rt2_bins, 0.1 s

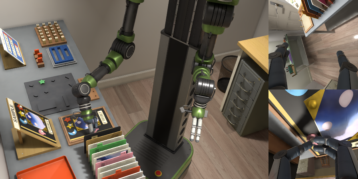R 502 -118 15, -18 24 -95, -76 -65 -2, 1, tips 0 -10 130, 12 10 131, -12 7 129. L 404 374 240, 69 32 -65, -59 -28 -76, 126, tips 0 75 145, 12 -74 147, -12 -74 147. Base. Camera 1414 688 1434, -62 -40 -68, -60 80 8

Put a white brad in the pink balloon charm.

0 128 128 128 128 128 128 244 128 126 128 128 129 128 128 130 128 128 128 128 128 128 128 0 128 128 128 128 128 128 128 128 128 128 128 128
